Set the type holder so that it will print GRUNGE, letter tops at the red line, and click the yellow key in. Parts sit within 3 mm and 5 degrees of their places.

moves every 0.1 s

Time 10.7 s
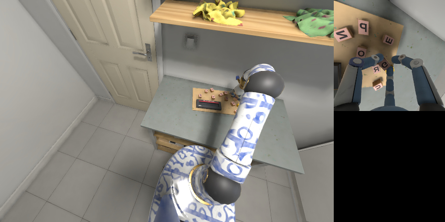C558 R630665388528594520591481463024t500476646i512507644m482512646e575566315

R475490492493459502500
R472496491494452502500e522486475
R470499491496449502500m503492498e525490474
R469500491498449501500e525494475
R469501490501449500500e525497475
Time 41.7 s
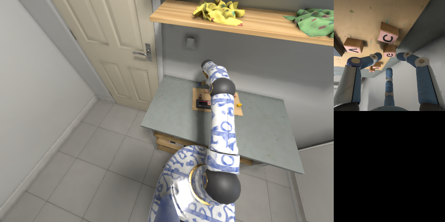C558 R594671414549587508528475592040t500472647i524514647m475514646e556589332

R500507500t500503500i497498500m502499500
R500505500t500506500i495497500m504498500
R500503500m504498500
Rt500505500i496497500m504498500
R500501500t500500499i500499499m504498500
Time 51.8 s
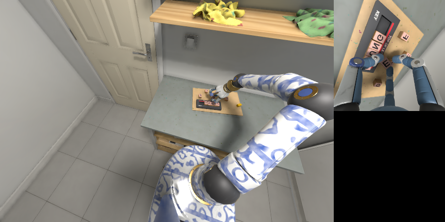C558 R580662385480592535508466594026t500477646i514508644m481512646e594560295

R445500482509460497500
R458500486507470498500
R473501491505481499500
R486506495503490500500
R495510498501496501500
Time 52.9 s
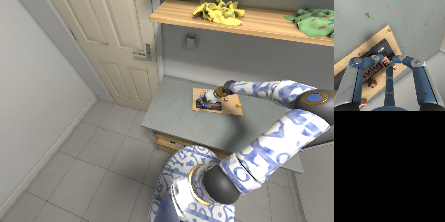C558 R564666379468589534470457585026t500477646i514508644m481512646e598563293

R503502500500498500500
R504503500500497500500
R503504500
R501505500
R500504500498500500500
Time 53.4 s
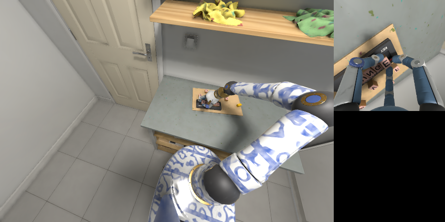C558 R565669379467589532467457584026t500477646i514508644m480512647e600565294

R500502500496500500500
R500501500494500501500
R501500501491500502500e501510509
R501501503488500502500
R502501504487500502500
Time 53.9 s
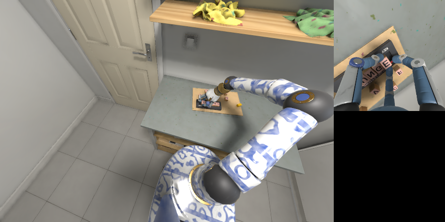C558 R565669379465592517468471590026t500477646i514508644m480512647e600569298

R502502504488500501500
R503502503490500501500
R502503502494500501500
R501503502
R500502501499500500500
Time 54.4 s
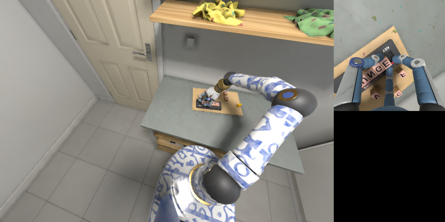C558 R566671380463593505468482593026t500476646i514508644m480512647e598574305

hold
hold
R500499500t500504499m504494498
Rt500501500m502498499
Rt500499500m499500500
R500499500i501501500m499501500
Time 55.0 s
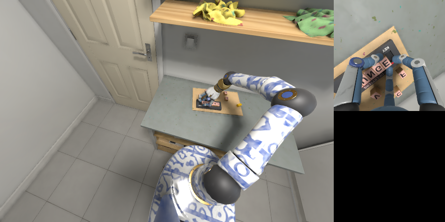C558 R566671380463593505468482593027t500475647i514508644m480512647e598574305

Rt500499499i502501500m498501500
R500498500t500498499i503502500m498501499
R500495500t500497500i504502501m497501500
R502493500500501500500m497501500
R509491499500504499500i506503501m498501500
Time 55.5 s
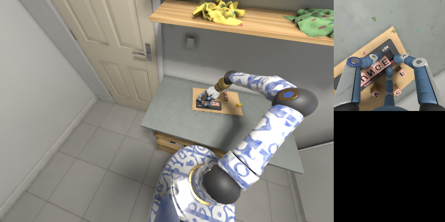C558 R566669380463593505469482593034t500472646i517510644m476513647e598573305

R519490499499509498500i506503501
R535493498499516498500i505503502
R550497497499523497500i503502501
R560499496499528497500i502501501e510494483
R564499496499530497500e510497484
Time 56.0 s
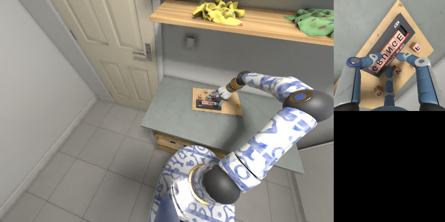C558 R588666380471594515502485599040t500472646i523514646m475514647e601569298

R565500496500531498500
R565500496501531499500
R564500496502530500500
R562500496503529500500
R551502497503524500500
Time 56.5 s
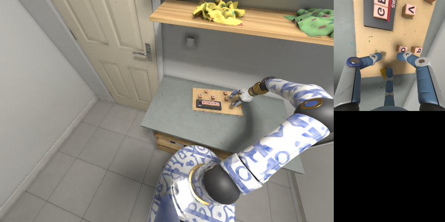C558 R624666378484594530555483582040t500472646i524514646m475514647e606570291

R538504498502518501500
R522505499502511500500
R509505500501505500500
R501503500
hold
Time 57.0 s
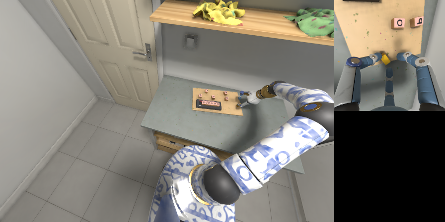C558 R635668378489593534570483569040t500472646i524514646m475514647e608573291

hold
hold
R500502503
R499504504
R499506503
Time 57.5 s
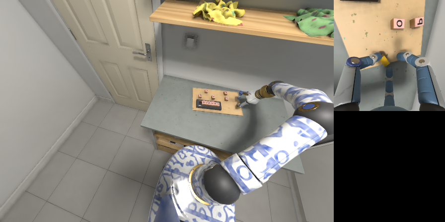C558 R635669379489593534570482570040t500472646i524514646m475514647e608574292

R500507501
R500508500
R500507500t500503500i498499500m503499500
R500505500t500505500i496498500m504498500
R501503500m504498500
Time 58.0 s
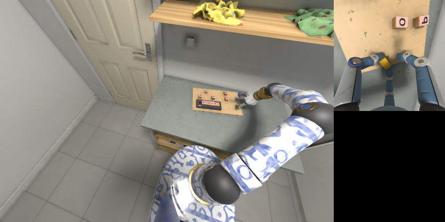C558 R635673379489593534570482570035t500475647i522513646m478513647e609576293

R500502500t500505500i496498500m504497500
Rt500501499i499499499m502498499
R500500500t500504498i495497498m506496497
Rt500504498m506495497
Rt500506498i495497498m506495497
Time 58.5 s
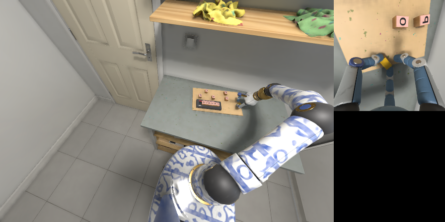C558 R635673379489593534570482570028t500477646i516510645m481513646e609576293

hold
R499499500500499499500
R496497500500498499500m504494498
R489493500501495499500
R473485500502489499500
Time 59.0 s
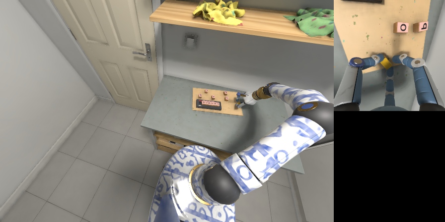C558 R631671379489593535565480574026t500477646i514508644m481513646e608574292

R457478500502483498500e492479490
R445478500503477496500
R438483501504474496500t500504499m504493498
R434491501505473496500
R433497501505472496500
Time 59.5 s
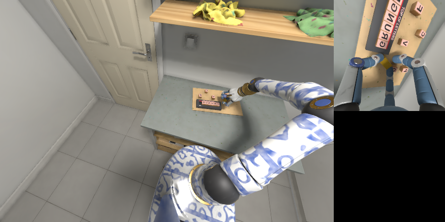C558 R599663379480592535525470592026t500477646i514508644m480513646e602563288

R433499501506472496500
R434500501506473497500
R437500501507474497500
R441500501507476497500e494500508
R454500500505482497500e496501508
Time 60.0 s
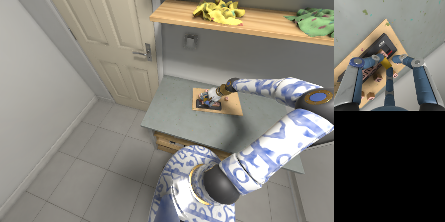C558 R565663380471589534478459588026t500477646i514508644m480512646e597560292

R470501500503488499500e497501507
R485506500502494500500e499503505
R495510500
R500509500
R501506500
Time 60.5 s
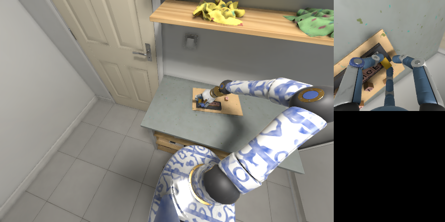C558 R559666380469589534470457585026t500477646i514508644m480512646e596562295

R500503500t500505498m504493498
hold
hold
R501500500
R503501500500499500500
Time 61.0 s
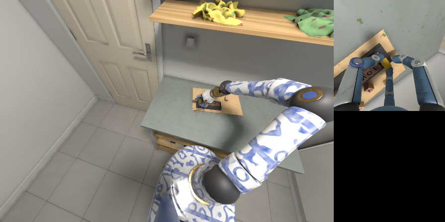C558 R559667380469589534470457585026t500477646i514508644m480512647e596562295

R504501499500498500500
R505501499500498500500
R504501499
R503502500
R502504500
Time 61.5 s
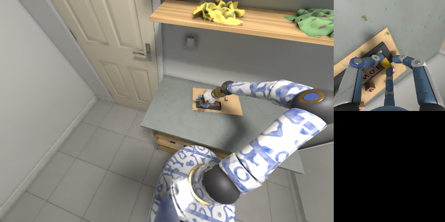C558 R561668379468589533469457585026t500477646i514508644m480512647e598564295

R501504500
R500503500499500500500
R499502500496500501500
R500501500492500502500
R500500502489500502500
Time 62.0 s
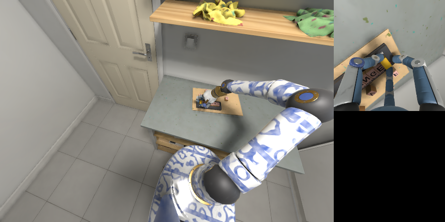C558 R561669379466591526469464588026t500477646i514508644m480512647e599566297

R500501504487500502500
R500501504487500501500
R500502504489500501500
R500502503492500501500
R500502502496500501500
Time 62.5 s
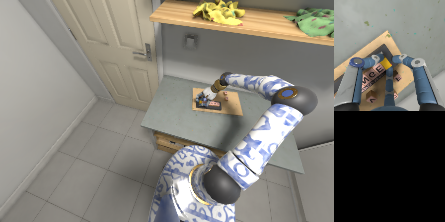C558 R561671381464593507470481593026t500477646i514508644m480512647e596572305

R500501501
R500500501500500500500
hold
R500500500
hold
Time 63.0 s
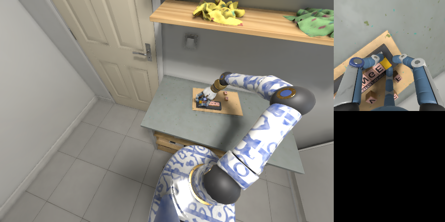C558 R561671381464593507470481594026t500477646i514508644m480512647e596573306

Rt500503499m503496498
R500501500t500501500m500499500
Rt500499500i501500500m499500500
Rt500498500i502501500m499501500
Rt500497500i503502500m498501500
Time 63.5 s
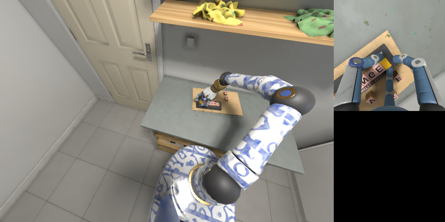C558 R561671381464593507470481594029t500476646i515509644m479513647e596573306

R500500500t500496500i503502500m497501500
R500498500t500496500m497501500
R500494500t500496500m497501500
R500491500t500503501i501501503m504497500
R500491500499500499500m504497500
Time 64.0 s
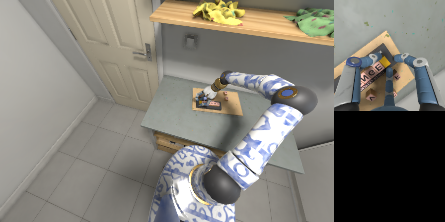C558 R561668381464593507470481594034t500473647i518511645m477513647e596572305

R500492500499500496500i500500502m505497500
R500495500499500492500t500506500i497498501m505497500
R500499499498500489500t500506500i496497500m505498500
R500501500497500487500t500506500i496497500m505498500
R501502500497500486500t500506500i495497500m505497500
